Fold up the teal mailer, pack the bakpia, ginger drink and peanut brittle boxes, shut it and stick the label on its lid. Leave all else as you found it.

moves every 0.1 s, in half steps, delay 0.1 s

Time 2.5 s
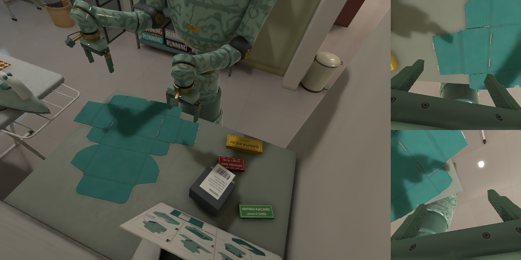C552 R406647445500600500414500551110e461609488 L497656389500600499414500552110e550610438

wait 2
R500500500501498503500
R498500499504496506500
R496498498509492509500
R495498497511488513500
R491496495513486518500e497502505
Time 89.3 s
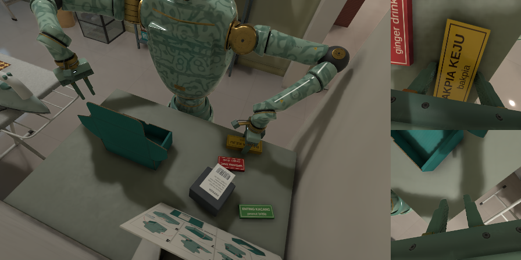C552 R406647398516598493422509439029e367588468 L565687376491600502518500598069e624598408

hold
L499498502500500500497
hold
L500498500500500500497
hold
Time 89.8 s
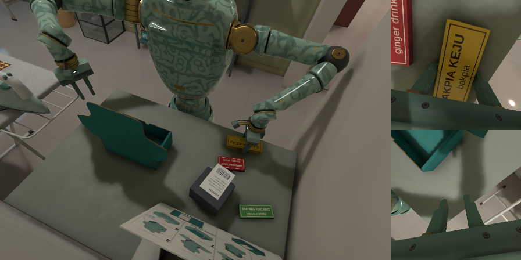C552 R406647398516598493422509439029e367588468 L565687376491600502518500598060e624598408

L500500500500500500497
hold
hold
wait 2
L500482500
L500460500
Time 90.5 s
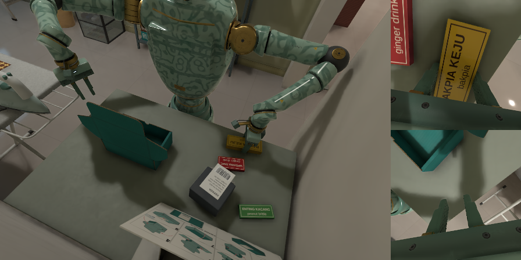C552 R406647398516598493422509439029e367588468 L565686376491600502518500598057e624597408

L500430500
L497406501e506448528
L488396501e503458524
L473404500500502500500e502480510
L439438500500504500500e491554464
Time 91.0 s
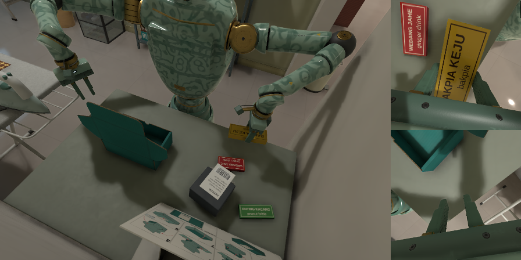C552 R406647398516598493422509439029e367588468 L562663376492600501518500598057e625586413

L411476499502506501500
L396496496502506501500
L390500495500506500500
L384496494497506501500
L386496495500506500500
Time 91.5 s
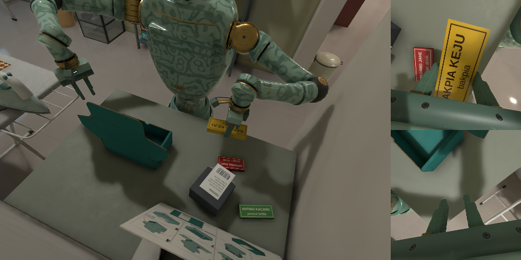C552 R406647398516598493422509439029e367588468 L535659375492600502523500597057e608624389

L387498496500508500500
L389498497499508502500
L389498497499506502500
L389498497500506500500e388512456
L389498497500506500500e386512468
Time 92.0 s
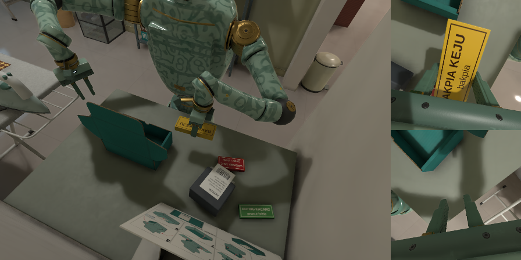C552 R406647398516598493422509439029e367588468 L505659374493600502530500595057e577630372

L389498497501506503500e388510478
L389498497501506503500e392506487
L391498498499506502500e392504496
L390498495499506502500e392504505
L390500495501506503500e393506515
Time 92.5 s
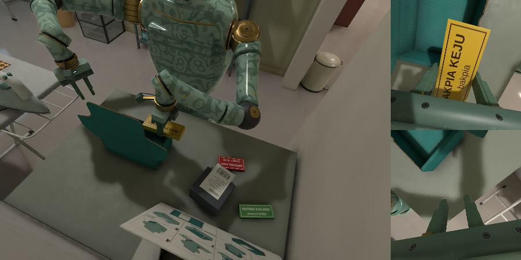C552 R406647398516598493422509439029e367588468 L475658372493600503536500593057e546630368

L394508497501506503500e398510524
L400516498e404516534
L434540497499502502500
L470564498
L494578499
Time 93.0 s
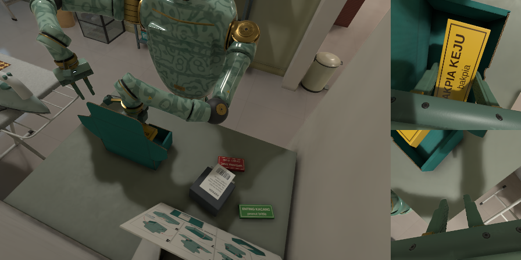C552 R406647398516598493422509439029e367588468 L453666371493600503540500592057e525636376

L502580501501500503500
L504574502e508558538
L503562499
L503548499
L502536501
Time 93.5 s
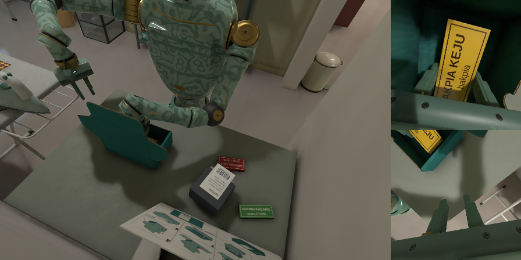C552 R406647398516598493422509439029e367588468 L453684371492600504540500592057e526648384

L502520501
hold
hold
hold
L500500500500500500516
L499492502
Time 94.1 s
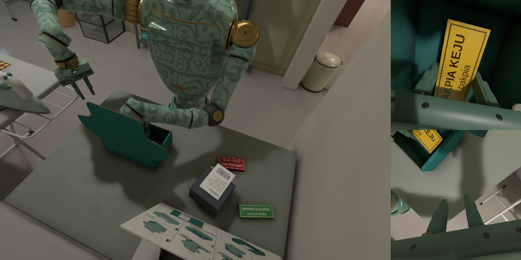C552 R406647398516598493422509439029e367588468 L453686371492600503540500592069e526650385

L499462502
L502428501
L502414501
L505414498
L526424493500498500500
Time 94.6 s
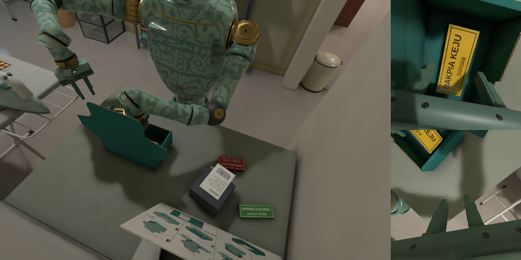C552 R406647398516598493422509439029e367588468 L453669371492600503540501592073e526639378

L552440491501494498500e549446453
L579466487501492498500e576460458
L595488481499492497500e592482469
L604498482500490496500e598494481
L605500480502490496503
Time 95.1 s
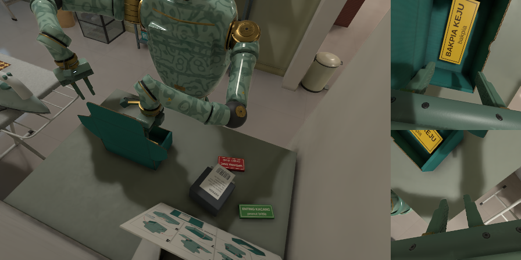C552 R406647398516598493422509439029e367588468 L474661367493600501533501594073e546631368

L605500480502490496500
L607502481500490496500
L605502480500490496500e597496512
L605500480500490496500e594498519
L606500482500490496500
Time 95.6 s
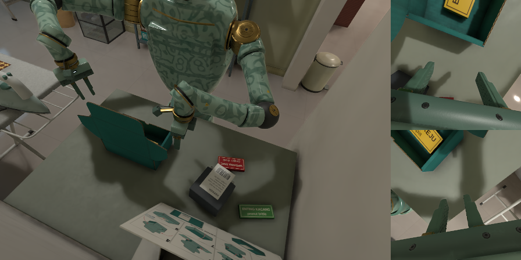C552 R406647398516598493422509439029e367588468 L502661362495600501524500597076e573629370

L607502481500490496500
L605502480500490496500
L605500480499490497500e587488540
L604500482499490497500e582488547
L604500482500490496500e576480548
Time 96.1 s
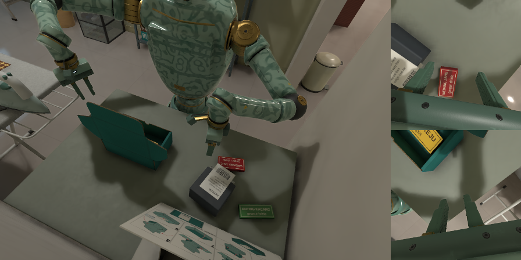C552 R406647398516598493422509439029e367588468 L530661357498600500515500599076e597626380

L605498480500490496500e573472551
L595500481499490497500e563472548
L560500488499494497500
hold
L502498501
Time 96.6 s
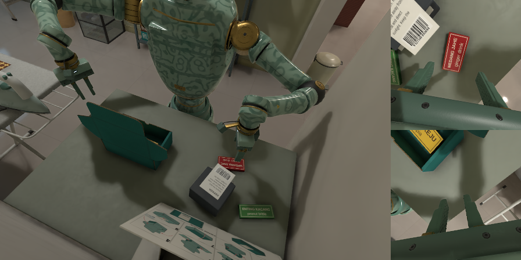C552 R406647398516598493422509439029e367588468 L549661353500600500509500600076e610620390

hold
L502506501500500500497
L506544496
L513582493500500500497
L511596497
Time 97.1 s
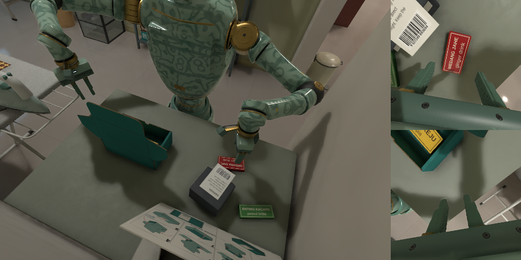C552 R406647398516598493422509439029e367588468 L550670352500600500509500600070e610624392

L504586500
L499570502
L500552500
L500528500
L502508501
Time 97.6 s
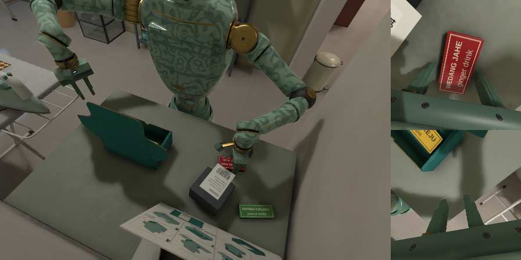C552 R406647398516598493422509439029e367588468 L551687352500600500509500600070e609632395

hold
L499498502500500500497
L499498502500500500496
hold
L500500500500500500497
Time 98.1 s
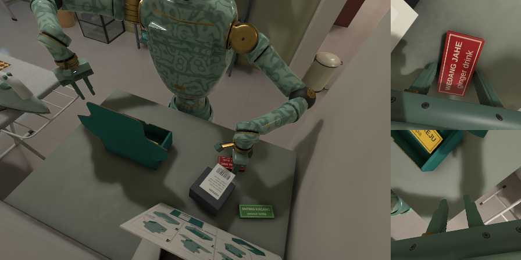C552 R406647398516598493422509439029e367588468 L551687352500600500509500600066e609632395

hold
L500498500500500500497
hold
L502498501500500500497
hold
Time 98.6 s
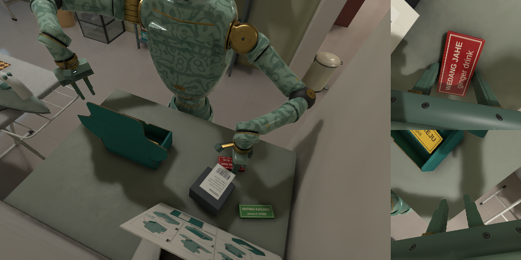C552 R406647398516598493422509439029e367588468 L551687352500600500509500600057e609632395

L499500502500500500497
L499500502
L500500500500500500497
hold
hold
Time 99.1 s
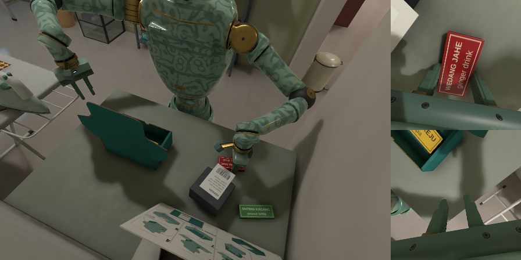C552 R406647398516598493422509439029e367588468 L551687352500600500509500600052e609632395

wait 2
L500482500
L500462500
L502436501
L499414502
L495402502
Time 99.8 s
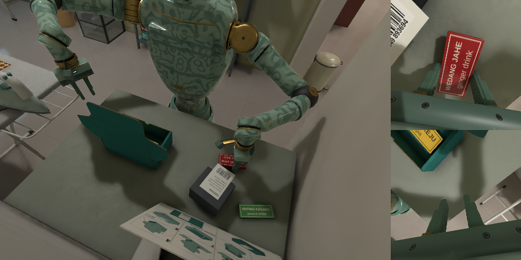C552 R406647398516598493422509439029e367588468 L551677352500600500509500600052e610625393

L485404503
L454432510500504500500
L419464517500508500500e444516451
L402486519500510500500e427526445
L398496519500510500500e422520446
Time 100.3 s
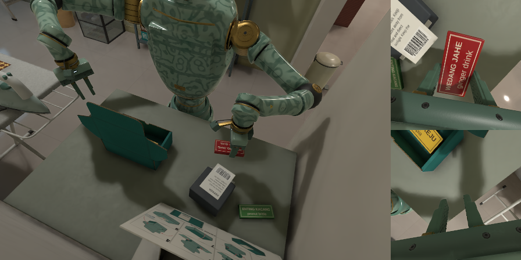C552 R406647398516598493422509439029e367588468 L538660355500600500513500599052e600624382

L399498522500510500500e417514451
L399498522502510501500e413510455
L397498521501510503500e410508460
L397498521499510502500e407506466
L399496522499510502500e405504471
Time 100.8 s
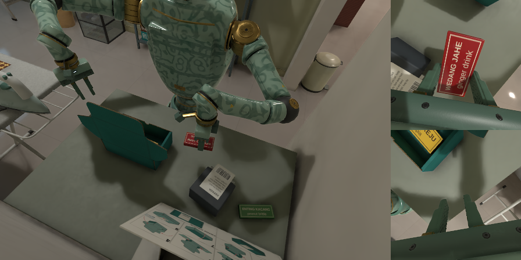C552 R406647398516598494422509439029e367588468 L511659360500600500522500598052e576626370

L399496522499510502500e403502479
L399498522500510500500e401502487
L397498521500510500500e404494491
L397498521501510503500e406488494
L398498519501510503500e406492503
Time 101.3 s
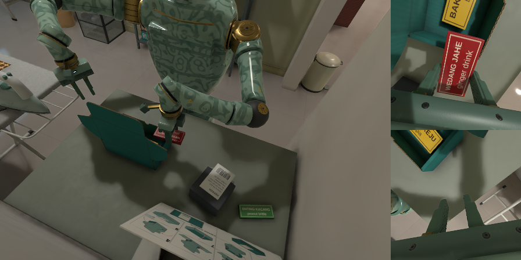C552 R406647398516598494422509439029e367588468 L483659365501600500531500595052e549624366

L400498520499510502500e403498513
L401502521499510502500e405504523
L419522517501508503500e425522529
L442544513501506503500e448540532
L471560508e475554530
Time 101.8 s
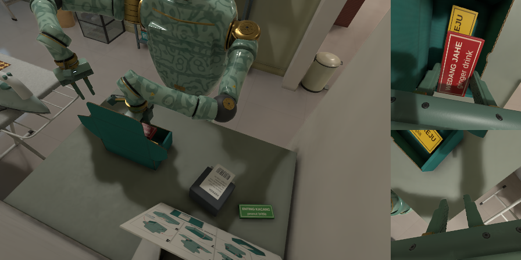C552 R406647398516598493422509439029e367588468 L458662370501600500539499592052e527627372

L492568503
L503564499499500502500
L503554499
L500542500
L502530501
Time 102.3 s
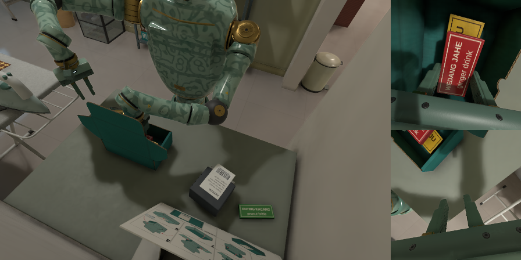C552 R406647398516598493422509439029e367588468 L456678370500600500540500592052e526639377

L502516501
hold
hold
L499500502500500500516
L499492502
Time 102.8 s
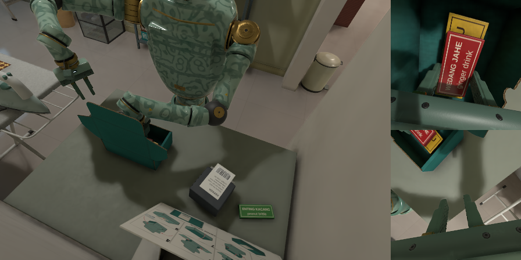C552 R406647398516598493422509439029e367588468 L456681370500600500540500592053e526640378

L501460503
L503426499
L511414497
L522420491500498500500e517446471
L553448480500496500500e547466470
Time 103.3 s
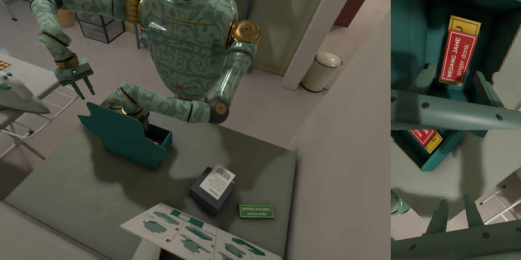C552 R406647398516598493422509439029e367588468 L457666370500600499540501592068e528628372

L584474469500494500503e578484470
L599492465501494498500e595496477
L601496465501492498500e598498485
L601498465501492498500e598500492
L601498466503492499500e598500498
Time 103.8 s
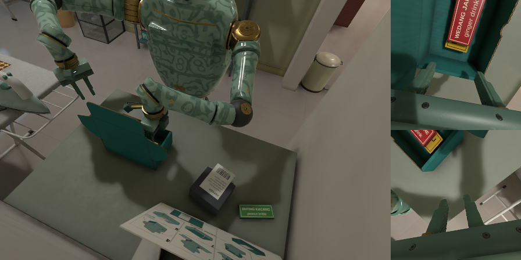C552 R406647398516598493422509439029e367588468 L480660362500600499534501594071e552627367

L604500464500492500500e597500505
L602500463500494500500e593498512
L598500458501492498500e582498515
L594498449501490498500e572498517
L588500442501490498500e562500519
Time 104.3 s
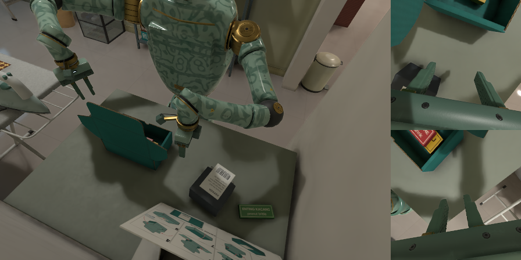C552 R406647398516598493422509439029e367588468 L507660351500600500527500596071e576627370

L586500438500488500500
L585500436498488499500
L585502436498488499500
L585502436500488500500
L585500436500488500500e523502512
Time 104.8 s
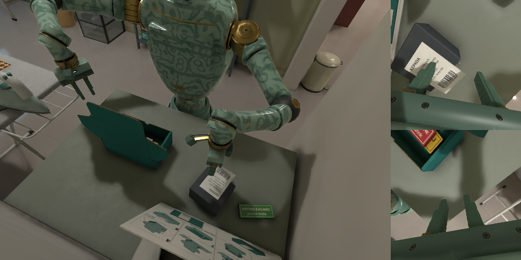C552 R406647398516598493422509439029e367588468 L530661334499600500516500599071e588626375

L582498437498488499500e513504509
L585500436499488497500
L584500437498488499500
L582502437498488499500
L583500435498488499500
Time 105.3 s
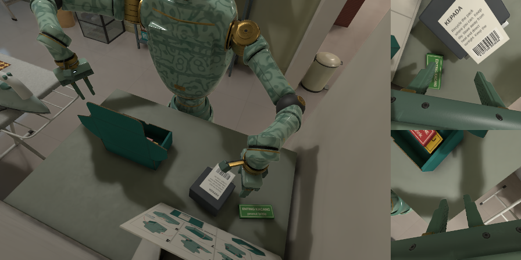C552 R406647398516598493422509439029e367588468 L553661317499600500505500600071e590625376

L576500440498490499500
L548500464
hold
hold
hold
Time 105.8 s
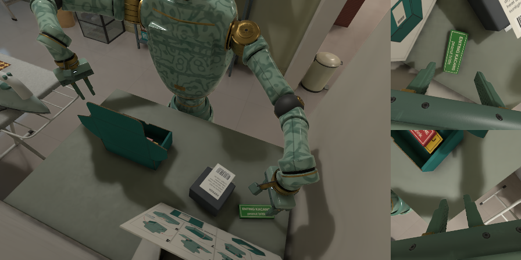C552 R406647398516598493422509439029e367588468 L566661307499600500500500600071e587624374

hold
hold
L501544498500500500497
L500588496
L500598496
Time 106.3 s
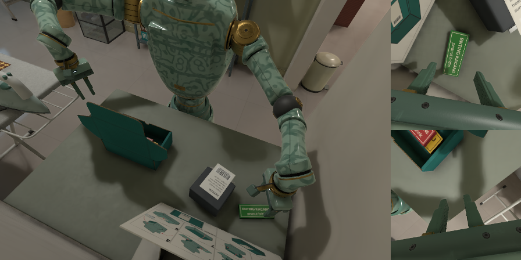C552 R406647398516598493422509439029e367588468 L566670306500600500500500600068e586628375

L501586498498500499497
L501570503
L499550502
L500526500
L500508500
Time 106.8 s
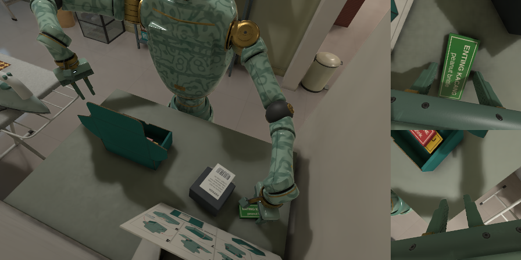C552 R406647398516598493422509439029e367588468 L566687306500600500500500600065e583634376

hold
L499498502500500500497
hold
L502500501500500500497
hold
